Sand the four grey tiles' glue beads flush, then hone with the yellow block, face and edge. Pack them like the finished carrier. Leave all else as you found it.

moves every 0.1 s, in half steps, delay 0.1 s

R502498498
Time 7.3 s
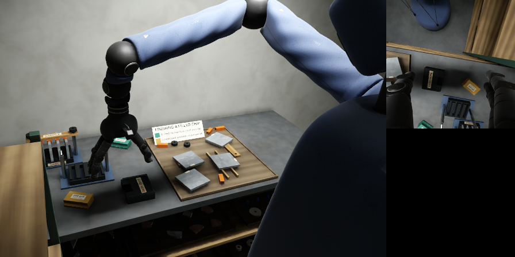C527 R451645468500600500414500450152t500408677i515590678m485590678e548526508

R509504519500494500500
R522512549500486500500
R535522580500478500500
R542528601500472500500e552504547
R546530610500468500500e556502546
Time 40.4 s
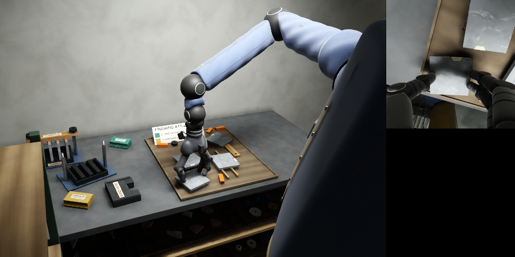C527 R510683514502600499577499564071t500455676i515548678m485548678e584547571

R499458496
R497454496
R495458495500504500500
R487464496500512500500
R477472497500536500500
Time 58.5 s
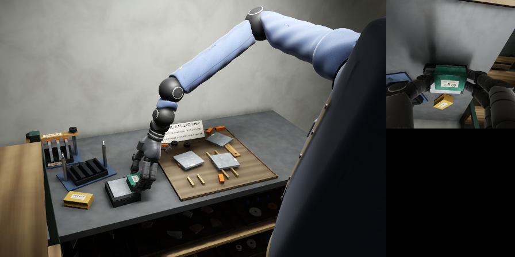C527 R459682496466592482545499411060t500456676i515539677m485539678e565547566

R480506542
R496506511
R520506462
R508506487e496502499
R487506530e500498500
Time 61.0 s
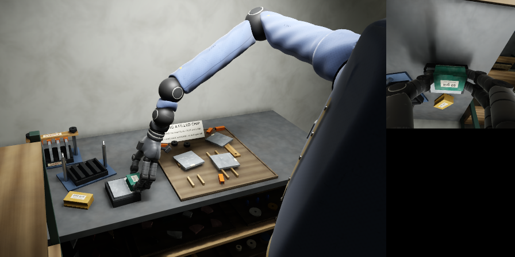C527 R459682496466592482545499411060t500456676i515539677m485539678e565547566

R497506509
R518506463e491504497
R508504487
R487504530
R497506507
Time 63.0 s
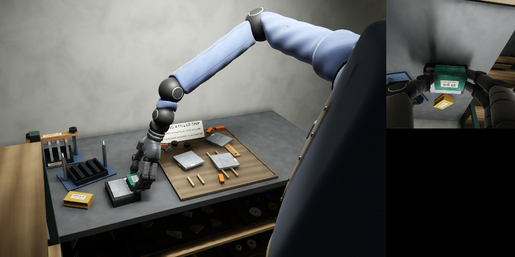C527 R459682496466592482545499411060t500456676i515539677m485539678e565547566

R480504544
R493504519
R499504504502500500500
hold
R505504493
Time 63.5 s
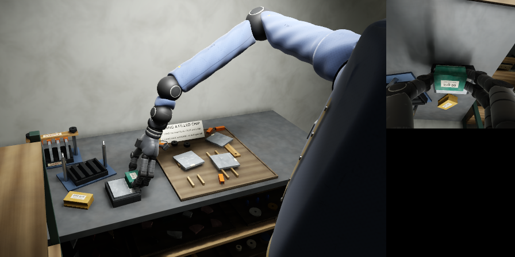C527 R456682502466592482545499411060t500457676i515539678m485539678e566546566

R518504463
R531506440
R511504482e496502499
R487504530
R497504507
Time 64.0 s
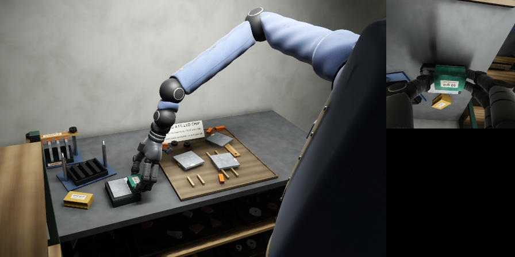C527 R458682498466592483545500411060t500456676i515539677m485539678e565546566

R520504462
R508504487
R485504533
R497504509e500500500
R520504462
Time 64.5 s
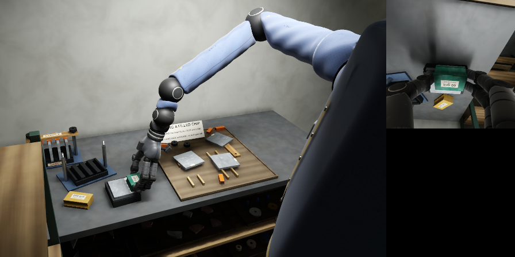C527 R457682500466592482545499411060t500456676i515539677m485539678e566547566

R506504487
R483504535
R490504526
R508504489
R513504478
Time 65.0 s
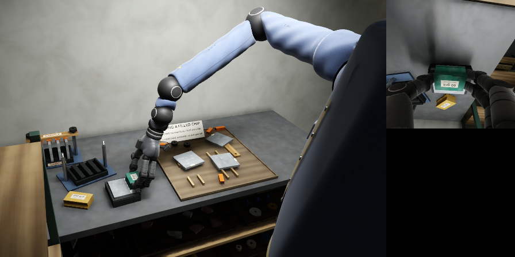C527 R458682499466592482545500411060t500456676i515539677m485539678e566547566

hold
hold
hold
R501478492e498486498
R499450492e506470501
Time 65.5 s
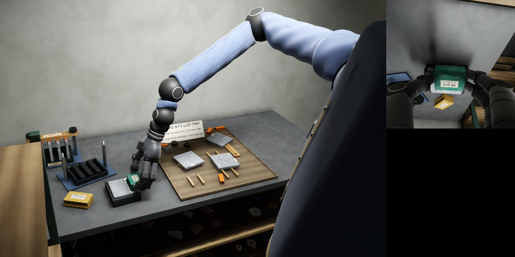C527 R459682498466592483545500411060t500456676i515539678m485539678e566546566

R497436492e508464501
R497442494
R499464494
R498478498
R500490498
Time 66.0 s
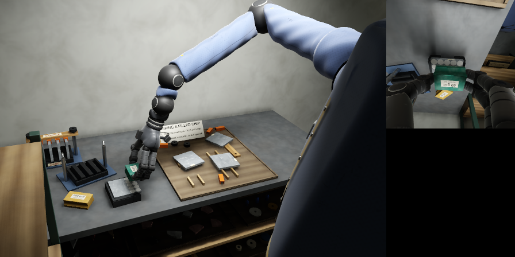C527 R458669497466592483545500411060t500456676i515539678m485539678e567539566

hold
hold
R517496507492500515500e559510517
R535496519487500530500e625532533
R547494527484500537500e657556534
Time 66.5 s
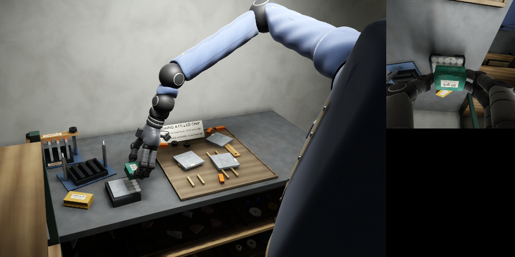C527 R459669499460589480545500411060t500456676i515539678m485539678e580541569

R545494527482500539500e662564525
R541494526480502540500
R538496522478504538500
R538498522467514534500
R536496523451528524500
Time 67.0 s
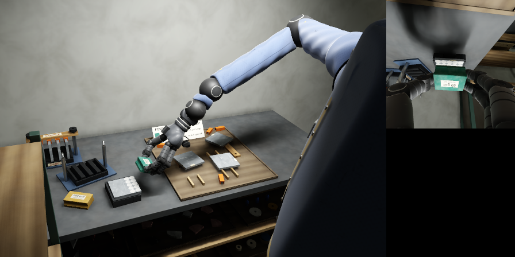C527 R470667505431563465541494409060t500456676i515539678m485539678e617557573

R529498518438542502500e569536491
R518498509428550479500e536518494
R507498503426552467500e518508497
R504500499426552465500
R504500497426552465500
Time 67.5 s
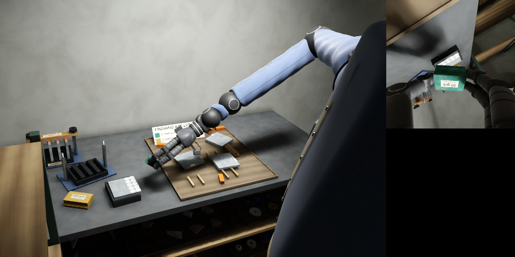C527 R474667509424553463491435424060t500456676i515539678m485539678e627562571

R504500499426550467500
R504500499424550467500e506506499
R504502497424552465500
R500500498426552465500
R502502498424550465500
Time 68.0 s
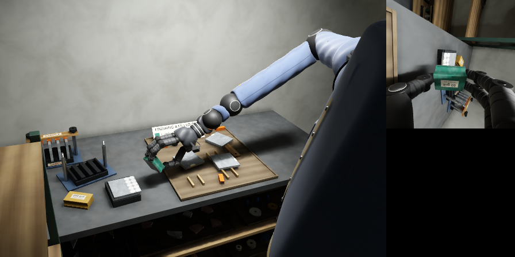C527 R475668509423553463444417497060t500456676i515539678m485539678e629564571

R502502498424550467500
R504504497424550467500e504510497
R502504498424550467500
R502504498424548465500
R504508497424548465500
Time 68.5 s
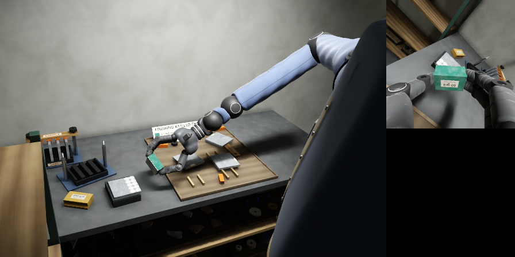C527 R475669509423551462439457567060t500456676i515539678m485539678e631568570

R511524494438538477500
R521548489458524490500e499528496
R519556489478512499500e491528497
R509548493
R505532495
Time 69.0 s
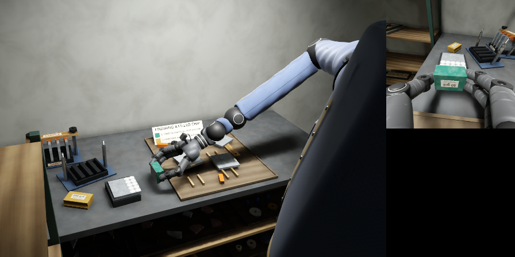C527 R478680508420546461456499590060t500456676i515539678m485539678e630574570

R503516495
hold
R502500498
R500498498
hold
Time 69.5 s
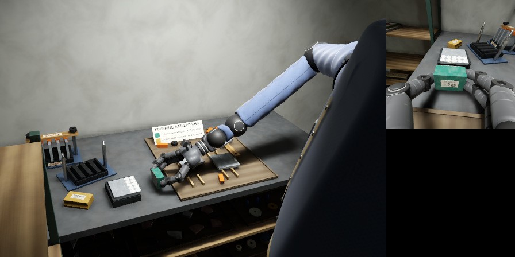C527 R479684507420546461456499590060t500456676i515539678m485539678e629576569

hold
R484500488500500498500
R466504479
R453506473502502498500
R454506475
